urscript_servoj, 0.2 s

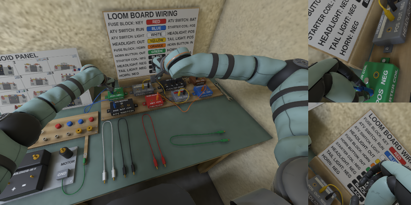R joints 77 65 -65 118 60 -80 98, 559 -164 225, 35 3 -94, 93 9 35, 12, tips 14 22 91, 14 57 92, 5 37 62. L joints 77 22 -61 47 75 -57 26, 680 54 63, 6 8 -99, -87 50 -1, 0, tips 11 -31 104, 13 -48 105, 6 -38 52. Torso joints 279. Base. Head -16 43. Camera 115 -25 546, 64 -20 -74, -27 -96 2
servoj([1.3503, 1.1430, -1.1336, 2.0519, 1.0414, -1.3940, 1.7042]) # right
rq_move(216) # right
set_thumb([0.014, 0.022, 0.091]) # right
set_index([0.014, 0.057, 0.092]) # right
set_middle([0.005, 0.037, 0.062]) # right
servoj([1.3399, 0.3825, -1.0728, 0.8209, 1.3047, -1.0004, 0.4551]) # left
rq_move(255) # left
set_thumb([0.011, -0.031, 0.104]) # left
set_index([0.013, -0.048, 0.105]) # left
set_middle([0.006, -0.038, 0.052]) # left
set_torso([0.279])
set_base([0.000, 0.000, 0.0000])
set_head([-0.2788, 0.7510])

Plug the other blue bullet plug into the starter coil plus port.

servoj([1.3523, 1.1423, -1.1331, 2.0504, 1.0438, -1.3945, 1.7027]) # right
set_thumb([0.014, 0.021, 0.091]) # right
set_index([0.014, 0.057, 0.091]) # right
servoj([1.3447, 0.3846, -1.0701, 0.8248, 1.3104, -1.0158, 0.4591]) # left
set_thumb([0.016, -0.060, 0.089]) # left
set_index([0.019, -0.019, 0.089]) # left
set_base([0.000, 0.000, 0.0004])
set_head([-0.2815, 0.7510])
